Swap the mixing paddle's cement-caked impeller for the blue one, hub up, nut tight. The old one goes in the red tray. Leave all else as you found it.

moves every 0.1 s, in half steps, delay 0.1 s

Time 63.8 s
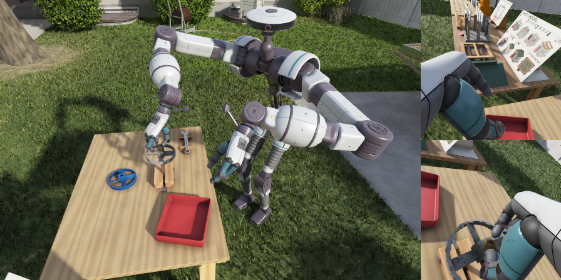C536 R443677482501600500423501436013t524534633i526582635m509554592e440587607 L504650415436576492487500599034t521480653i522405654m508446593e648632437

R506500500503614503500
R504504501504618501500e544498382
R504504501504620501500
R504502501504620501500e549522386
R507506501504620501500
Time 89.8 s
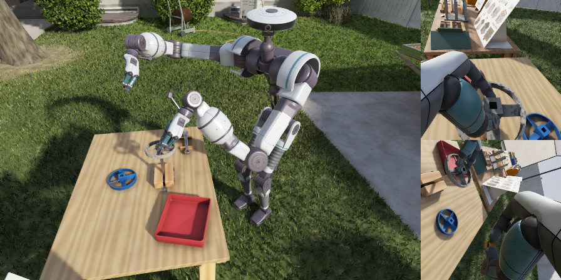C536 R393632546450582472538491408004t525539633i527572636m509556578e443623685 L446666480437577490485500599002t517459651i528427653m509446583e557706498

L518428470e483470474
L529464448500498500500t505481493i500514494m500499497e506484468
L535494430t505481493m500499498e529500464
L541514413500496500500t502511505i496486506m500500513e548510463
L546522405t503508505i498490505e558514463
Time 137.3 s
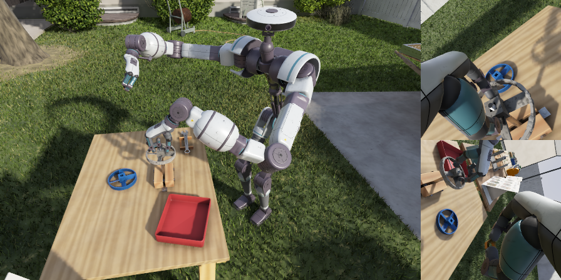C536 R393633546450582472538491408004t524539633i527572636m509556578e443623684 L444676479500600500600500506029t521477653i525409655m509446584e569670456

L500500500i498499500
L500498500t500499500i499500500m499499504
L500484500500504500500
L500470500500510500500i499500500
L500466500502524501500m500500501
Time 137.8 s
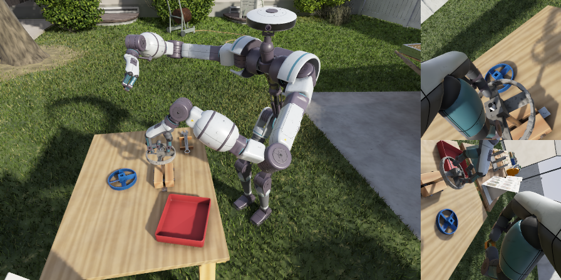C536 R393632546450582472538491408004t524539633i527572636m509556578e443623684 L444673479500600500600500503031t521478653i522407655m508446592e569669456

L500476503502536501500
L502482501500546500500
L499484502500550500500
L499486502502552501500
L500488503502552501500
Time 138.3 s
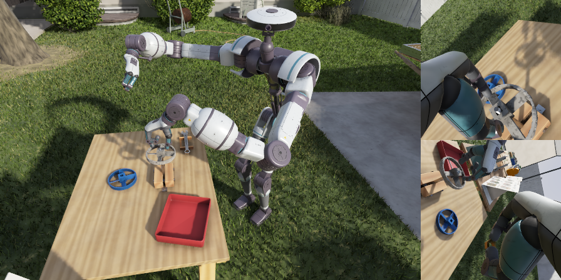C536 R393632546450582472538491408004t524539633i527572636m509556578e443623684 L444669479500600500594500466031t521478653i522407655m508446593e566665455

L502488501500550500500
L500488500500546500500
L499492502501534498500
L500496503501524498500
L500496500500512500500
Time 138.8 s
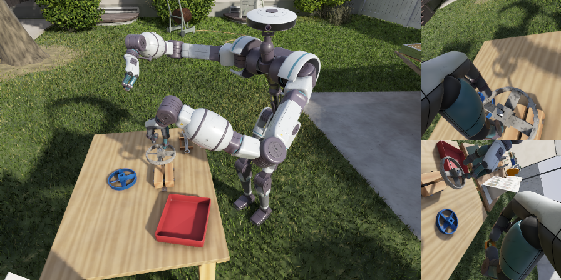C536 R393632546450582472538491408004t524539633i527572636m509556578e443623684 L444667480500600500578500437031t521478653i522407655m508446593e561661457

hold
L500498500
hold
hold
Lm500503504
Lm499497510
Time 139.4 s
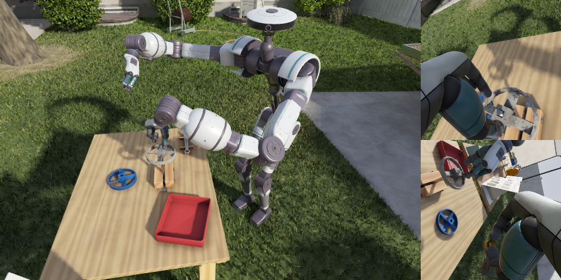C536 R393632546450582472538491408004t524539633i527572636m509556578e443623684 L444666480500600500575500434031t521478653i522407655m508446593e561661457

Lm499496510
Lm499496510
Lm500495510
Lm500494510
Lm500493510
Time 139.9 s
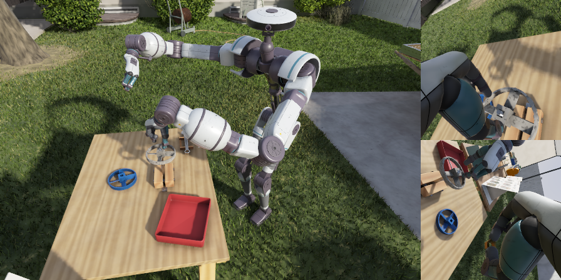C536 R393632546450582472538491408004t524539633i527572636m509556578e443623684 L444666480500600500575500434033t521478653i522407655m508441610e561661457

Lm499492510
Lm499492509
Lm498491509
Lm500490509
Lm500489508
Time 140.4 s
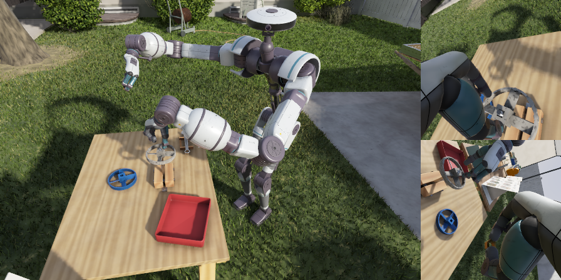C536 R393632546450582472538491408004t524539633i527572636m509556578e443623684 L444666480500600500575500434039t521478653i522407655m506429624e561661457

Lm501489508
Lm501508502
Lm500499505
Lm500487506
Lm500487507
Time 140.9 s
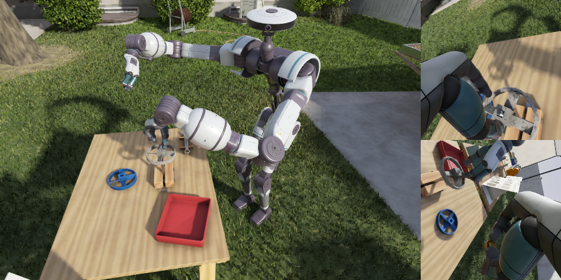C536 R393632546450582472538491408004t524539633i527572636m509556578e443623684 L444666480500600500575500434043t521478653i522407655m506421634e561661457

Lm500486506
Lm501486505
Lm501485504
Lm501485504
Lm500484503
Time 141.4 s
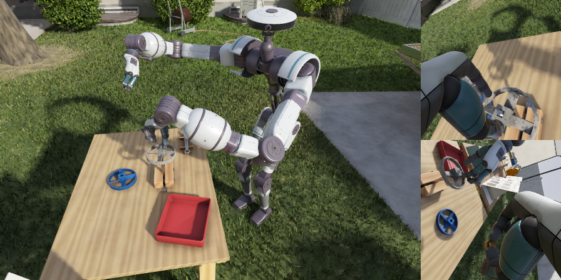C536 R393632546450582472538491408004t524539633i527572636m509556578e443623684 L444666480500600500575500434054t521478653i522407655m506399642e561661457

Lm500484502
Lm500484501
Lm500483500
Rt502509496 Lm500483499
L500502500m500483497
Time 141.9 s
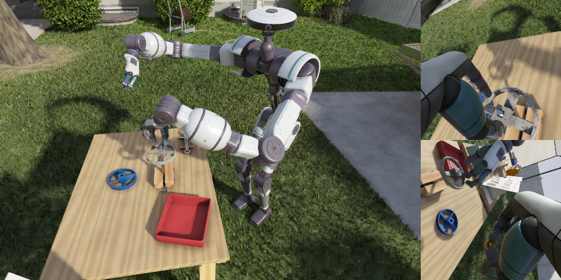C536 R393632546450582472538491408004t524539633i527572636m509556578e443623684 L444666480500600500575500434067t521478653i522407655m506374645e561661457

L500506500500502500500m500483496
L502512501500506500500m500486497
L502516501500508500500m500490498
L500518500500506500500m500492499
L500518500500504500500m500494500
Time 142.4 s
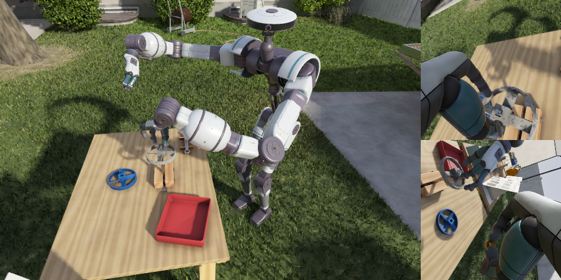C536 R393632546450582472538491408004t525539633i527572636m509556578e443623684 L444669480500600500573500431079t521478653i522407655m506350641e561662457

L500516500500504500500m500494500
L500516500500504500500m500494500
L500514500m500494499
L500514500m500494499
L500512500m500494499
